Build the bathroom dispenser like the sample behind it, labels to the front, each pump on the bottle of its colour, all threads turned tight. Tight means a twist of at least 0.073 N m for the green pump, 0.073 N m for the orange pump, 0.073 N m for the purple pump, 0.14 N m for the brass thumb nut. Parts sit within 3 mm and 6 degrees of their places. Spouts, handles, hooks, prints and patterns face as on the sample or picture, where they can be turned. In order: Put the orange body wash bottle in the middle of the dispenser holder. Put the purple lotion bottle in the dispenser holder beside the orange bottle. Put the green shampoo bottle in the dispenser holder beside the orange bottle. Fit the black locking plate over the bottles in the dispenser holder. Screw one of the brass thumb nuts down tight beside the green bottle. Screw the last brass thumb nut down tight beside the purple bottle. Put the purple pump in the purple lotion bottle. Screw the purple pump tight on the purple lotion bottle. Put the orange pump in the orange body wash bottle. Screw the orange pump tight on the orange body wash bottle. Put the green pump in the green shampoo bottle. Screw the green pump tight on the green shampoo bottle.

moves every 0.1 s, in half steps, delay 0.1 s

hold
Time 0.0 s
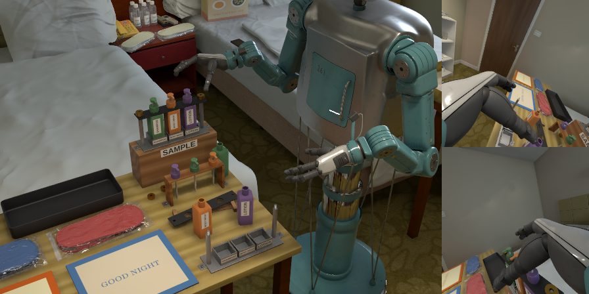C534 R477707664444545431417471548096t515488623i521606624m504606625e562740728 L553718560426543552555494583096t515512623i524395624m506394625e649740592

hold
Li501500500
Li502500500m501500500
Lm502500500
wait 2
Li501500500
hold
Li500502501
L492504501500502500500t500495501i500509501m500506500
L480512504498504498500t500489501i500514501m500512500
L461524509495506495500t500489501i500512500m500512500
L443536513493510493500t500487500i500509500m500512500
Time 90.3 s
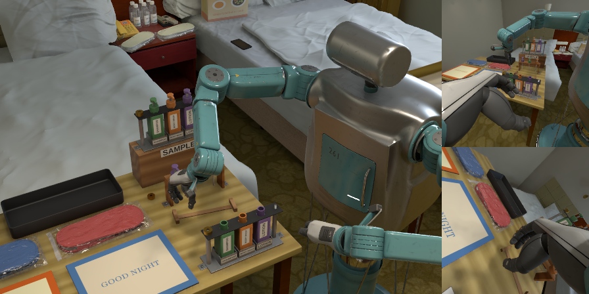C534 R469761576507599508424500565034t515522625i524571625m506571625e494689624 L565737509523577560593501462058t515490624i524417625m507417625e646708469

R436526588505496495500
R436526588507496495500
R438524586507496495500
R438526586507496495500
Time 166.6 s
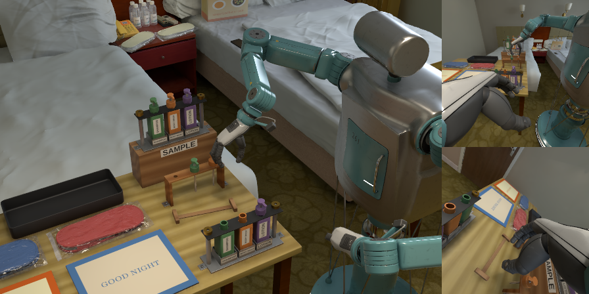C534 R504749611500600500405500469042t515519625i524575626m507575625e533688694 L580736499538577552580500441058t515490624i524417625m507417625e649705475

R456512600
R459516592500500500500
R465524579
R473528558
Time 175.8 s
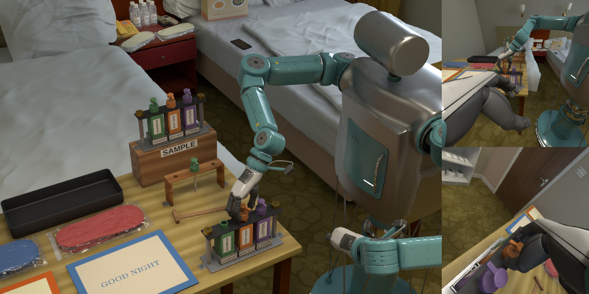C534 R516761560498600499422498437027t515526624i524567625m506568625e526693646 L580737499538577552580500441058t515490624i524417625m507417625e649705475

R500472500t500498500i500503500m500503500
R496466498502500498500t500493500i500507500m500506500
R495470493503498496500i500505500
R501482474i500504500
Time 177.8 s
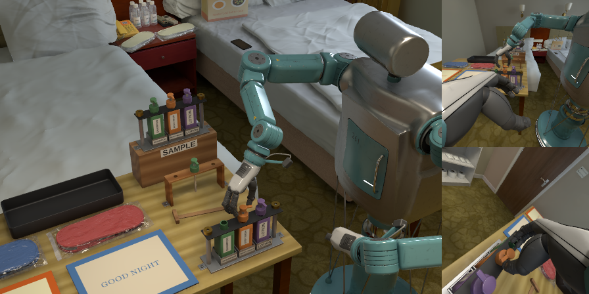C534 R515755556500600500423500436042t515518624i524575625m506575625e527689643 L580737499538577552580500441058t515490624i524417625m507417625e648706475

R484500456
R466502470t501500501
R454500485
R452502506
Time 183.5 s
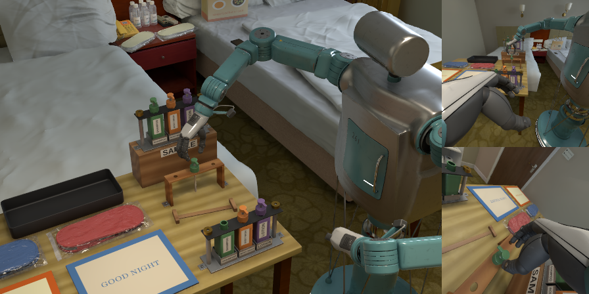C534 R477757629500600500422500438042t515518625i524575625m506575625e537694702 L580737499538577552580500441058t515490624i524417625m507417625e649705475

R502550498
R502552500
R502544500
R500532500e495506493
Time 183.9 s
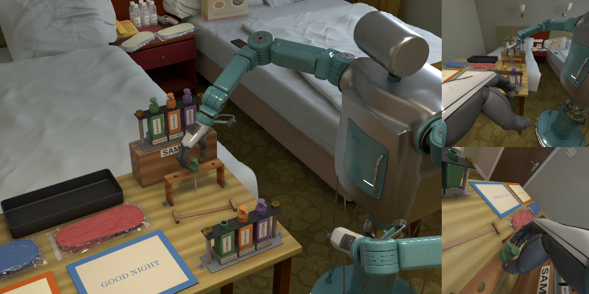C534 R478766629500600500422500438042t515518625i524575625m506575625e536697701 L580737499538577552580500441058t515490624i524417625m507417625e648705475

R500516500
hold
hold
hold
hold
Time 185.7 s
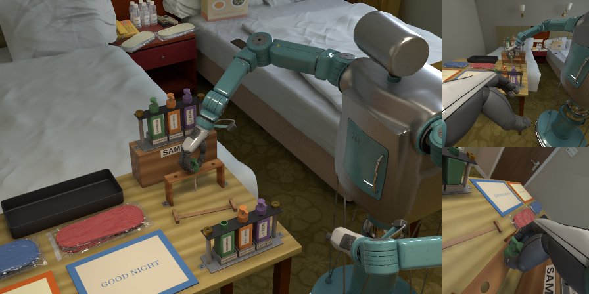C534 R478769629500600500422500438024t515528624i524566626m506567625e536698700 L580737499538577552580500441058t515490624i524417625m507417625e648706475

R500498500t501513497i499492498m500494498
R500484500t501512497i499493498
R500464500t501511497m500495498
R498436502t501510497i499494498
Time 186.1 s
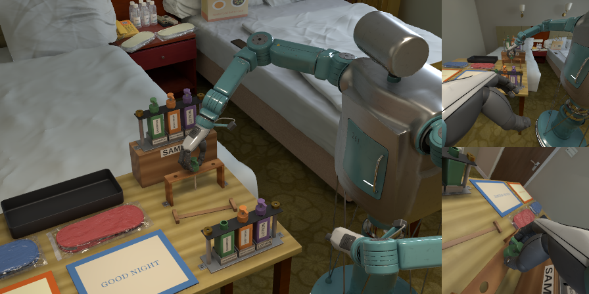C534 R478766629500600500422500438024t515527624i524565625m506567625e536696701 L580737499538577552580500441058t515490624i524417625m507417625e648706475

R500412502t501510498m500496499
R500394500500494500500i499495499
R501392494500490500500t501514497i499494499m500495499e509462507
R512408464500488500500i499493498m500494498e496462486
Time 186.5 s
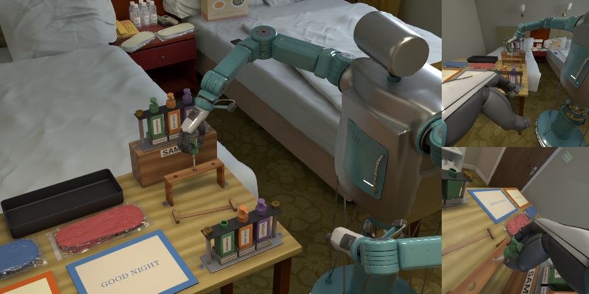C534 R478746629500600500424500435024t515527624i524566626m506567625e538690703 L580736499538577552580500441058t515490624i524417625m507417625e649705475

R524432429500488500500t501512497i499493498m500494498e481466462
R531456404500488498500t501510497i499494498m500495498e473472443
R533470393500488498500t500509498e470474433
R535476391500486500500t500509498i499495499m500496499e471478427
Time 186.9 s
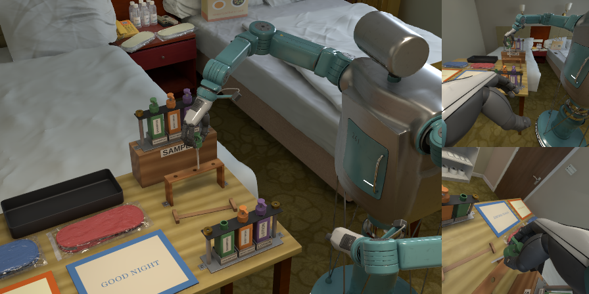C534 R483735611500600500430500429024t515527624i524565625m506567625e533684693 L580736499538577552580500440058t515490624i524417625m507417625e649705475

R535480391500486500500t501511498e474480423
R535482391498488500500t501512497i499494498m500495498e478482420
R535482391498488500500t501511497i499494498e482484416
R535482391498488500500t501510497m500495498e487484413
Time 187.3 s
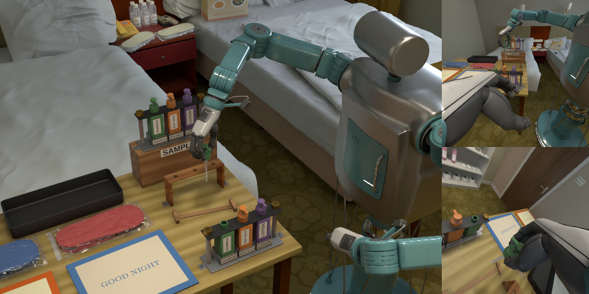C534 R490731591500600500436500423024t515527624i524566625m506567625e530681681 L580737499538577552580500440058t515490624i524417625m507417625e648705475

R535482391500488500500
R533484391500488502500t501513497m500495498
R533488393498486500500t501515496i499492498m500494498
R532498401498488500500t502517496m500493498
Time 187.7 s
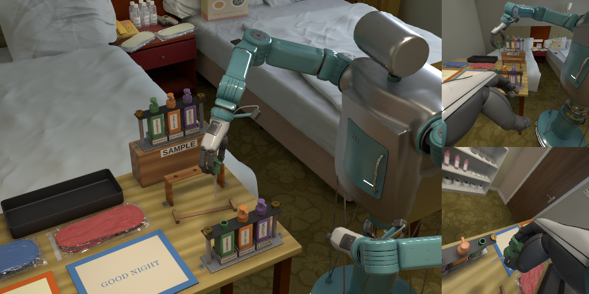C534 R497728565500600500444500417024t515527624i524565625m506567625e527678657 L580737499538577552580500440058t515490624i524417625m507417625e648705475

R528508414498490500500e509504422
R517522443500492502500t502516496
R507526473t501514496
R501518494498498500500t501512497i499492498m499494498
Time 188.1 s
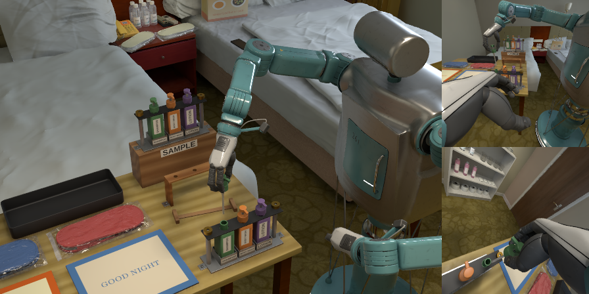C534 R501731553500600500449500414024t516528624i524566625m507567625e529680645 L580737499538577552580500440058t515490624i524417625m507417625e648706475

Rt501511497i499493498
Rm500495498
Rt501510498i499494499
hold
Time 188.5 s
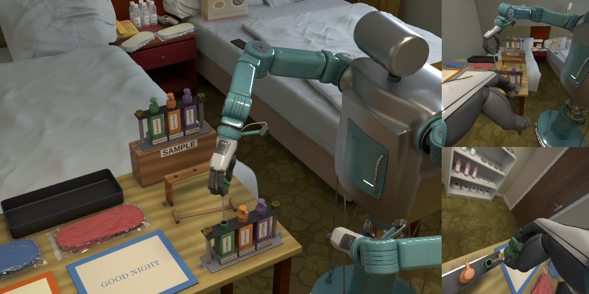C534 R501732553500600499450499414024t515527624i524565625m506567625e528681645 L580737499538577552580500441058t515490624i524417625m507417625e649705475

Rt501511497
hold
Rt501510498m500496499
hold
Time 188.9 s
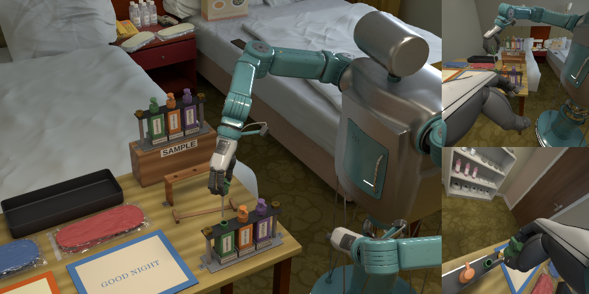C534 R501732553500600499450499414024t516527624i524565626m506567625e528681645 L580737499538577552580500441058t515490624i524417625m507417625e649706475

R500508498
R502522498t501509498
R504542498i499495499
R502562498498500500500t501508499m500497499
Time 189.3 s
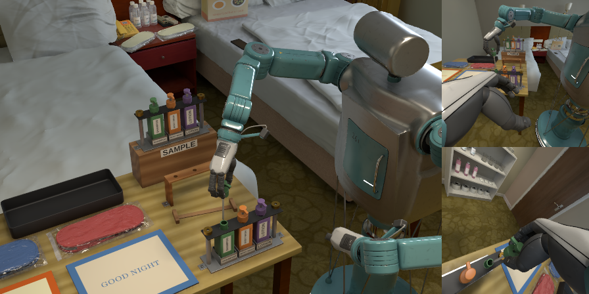C534 R502736552500600499449499414025t515527624i524565626m507567625e528683645 L580737499538577552580500441058t515490624i524417625m507417625e649705475

R500576500i499496499
R500580500t500507499e496534498
R500568500498500500500t500506498m500498499e498526496
R502550500t500504499i499497499
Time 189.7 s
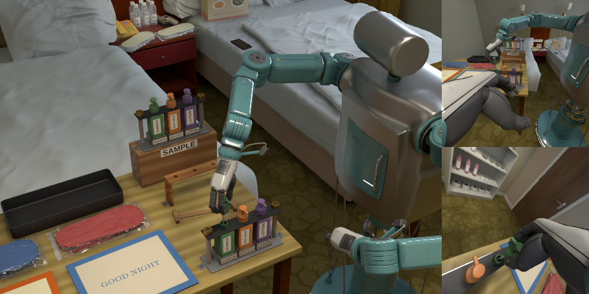C534 R502752552500600498450498414025t515526625i524565626m507567625e527690644 L580736499538577552580500441058t515490624i524417625m507417625e649705475

R500534500t500503499i499498499m500499500
R500524500t501506499i499497499m500498500
R500520500t501510498i499495499m500497499
R500520500t501512497m500495498
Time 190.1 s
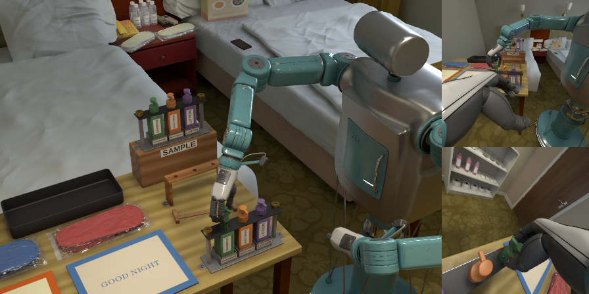C534 R502757552500600497450498414025t515526625i524566625m507567625e527693644 L580737499538577552580500441058t515490624i524417625m507417625e649705475

R500520500t501511497i499494498
R500520500t501509498m500496499
R500516500
Rt501511498
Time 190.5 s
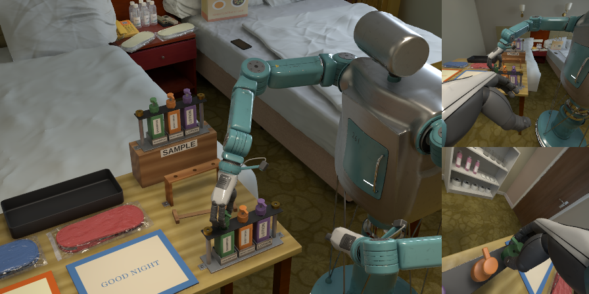C534 R502761552500600497449498414025t515527624i524565625m507567625e527695644 L580737499538577552580500441058t515490624i524417625m507417625e649705475

Rt501512497m500495498
hold
hold
Rt501511497
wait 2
Rt500506499i500497499m500497499
R500498500t500500501i500500501m500500501
Rt500499500i500501500m500501500
R500496500t500499500i500502500m500502500
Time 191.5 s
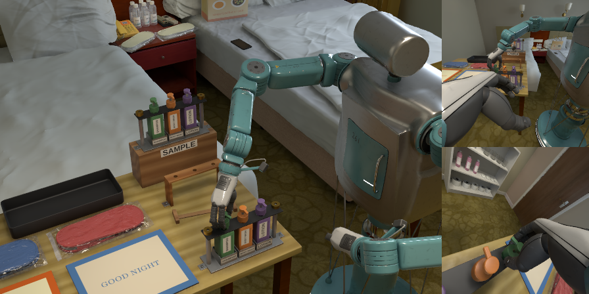C534 R502761552500600497449498414027t515525625i524566626m507568626e527695644 L580737499538577552580500441058t515490624i524417625m507417625e649705475

R500486500t500498499i500502499m500502499
R500472500t500498500i500503500m500503500
R498466500504500500500t500493500i500507500m500506500
R500470496506500501500t500494500
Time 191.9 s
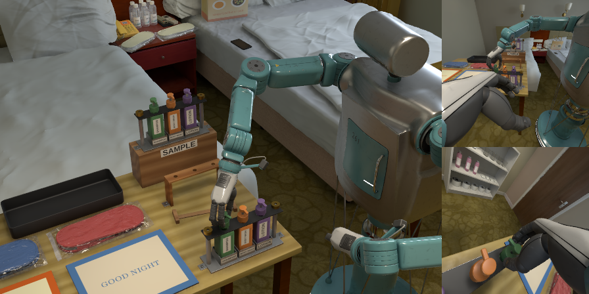C534 R502758552500600498449498414032t515523624i524569625m507570625e527693644 L580737499538577552580500441058t515490624i524417625m507417625e649705475

R510482481t500496500m500504500
R518494466i500502500
R513500454
R496502454e516506450
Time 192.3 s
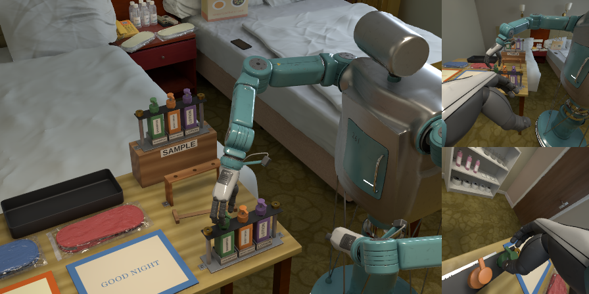C534 R503754549499600500449500414042t515518624i524575625m507575625e528692640 L580737499538577552580500441058t515490624i524417625m507417625e649705475

R477502460
R462500472
R455500491
R455500510
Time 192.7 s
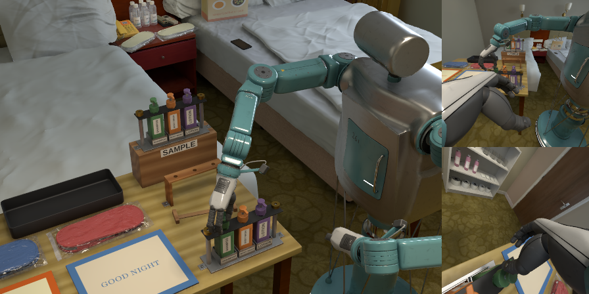C534 R500755541500600500449500414043t515518625i524575625m507575625e531695631 L580737499538577552580500441058t515490624i524417625m507417625e648705475

R463500529
R477502541
R498502547
R516500544
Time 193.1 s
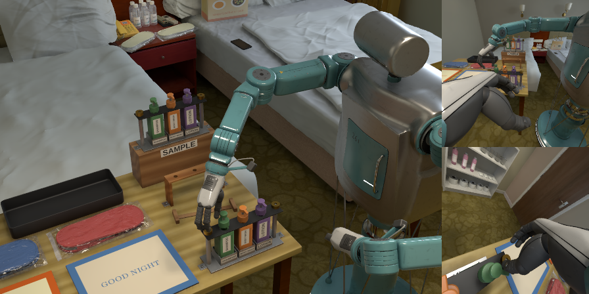C534 R492755545500600500449500414042t516518624i524575625m507575625e530696633 L580737499538577552580500441058t515490624i524417625m507417625e649705475

R532500532e487480544
R542500517e495474527
R546502496
R542500479t500499500
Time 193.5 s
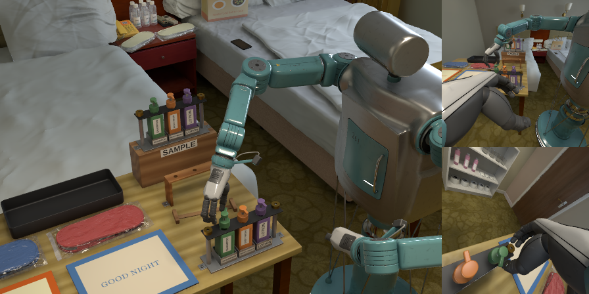C534 R499755552499600500449499414042t515519624i524575625m507575625e527692642 L580736499538577552580500441058t515490624i524417625m507417625e649705475

R530502464
R513500454
R492502455
R475502461
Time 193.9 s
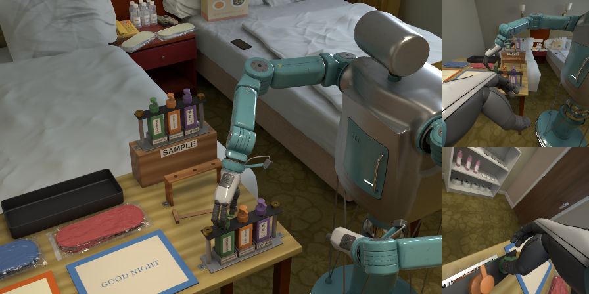C534 R504755544499600500450500414043t515517624i524575625m507575625e530693634 L580737499538577552580500441058t515490624i524417625m507417625e648705475

R461500477
R455500493t500501500
R455500514
R463500531
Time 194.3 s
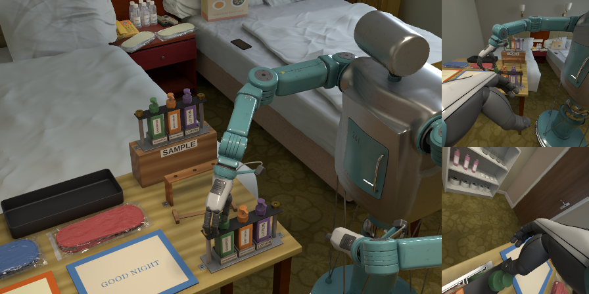C534 R497755540500600500449500414043t515517625i524575625m507575625e532696629 L580737499538577552580500440058t515490624i524417625m507417625e648705475

R479500543
R500500546e480484553
R519500542e482478551
R534502532e487480544
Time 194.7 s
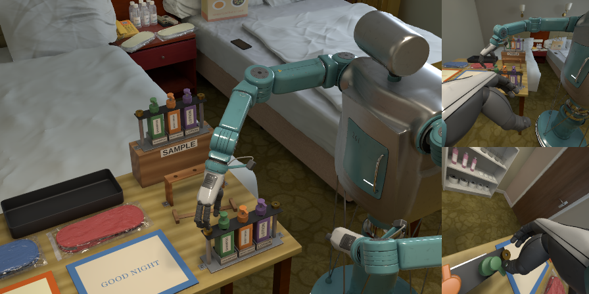C534 R492755548499600500449500414042t515518624i524575625m507575625e529696637 L580737499538577552580500441058t515490624i524417625m507417625e648705475

R544502513e495484525
R546502494e500486504
R539500475
R528500462
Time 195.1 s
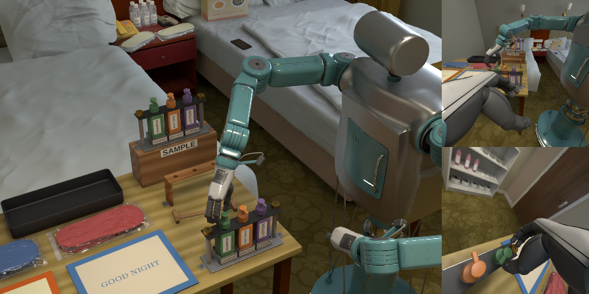C534 R501756551499600500449499414042t515518624i524575625m507575625e528692641 L580737499538577552580500441058t515490624i524417625m507417625e648706475

R507500455
R491502457
R484502470
R488500483
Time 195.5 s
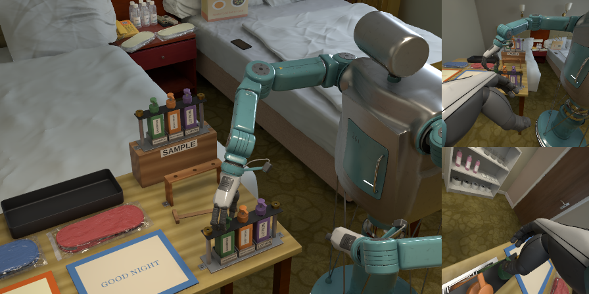C534 R502756543500600500449500414046t514515625i524575625m507575625e530694633 L581736499538577552580500441058t515490624i524417625m507417625e648705475

R491500493t501505499
Rt501507499
Rt501509499
Rt500511499
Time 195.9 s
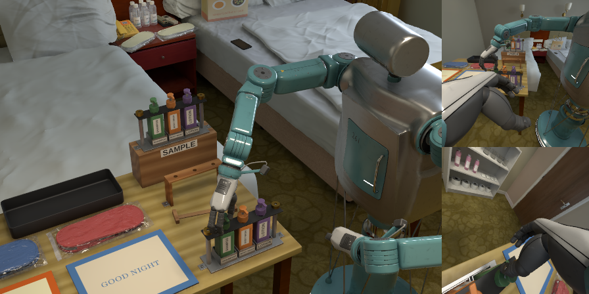C534 R501756541500600500449500414049t516512624i524575625m507575625e531695632 L581736500538577552580500441058t515490624i524417625m507417625e649705475

Rt500512499
Rt500513499
Rt500514499
Rt500515499
hold
R500498498t499507499i500508500m500508500
R506498501t499500500i500513500m500513500
R508488503t499492500i500517500m500517500
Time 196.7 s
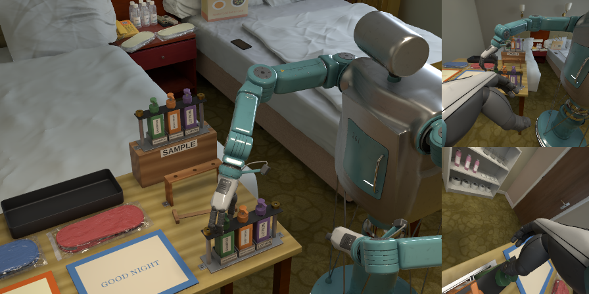C534 R502756542500600500449500414053t515514624i524582625m507582625e530695632 L580737499538577552580500441058t515490624i524417625m507417625e649706475

R504472503498500498500t499488500i500512500m500512500
R506458497495506495500t500487500
R515452488492516487500e504474500
R527452477487524479500t501495500e505476493
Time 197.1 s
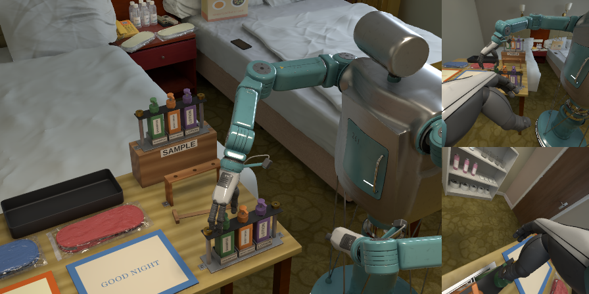C534 R504748541504600497445499416077t515501625i524594625m507594625e530691633 L580736499538577552580500441058t515490624i524417625m507417625e649705475

R538458465485526478500e509478491
R546466460483528478500
R549470458481530478500
R551472455479530480500
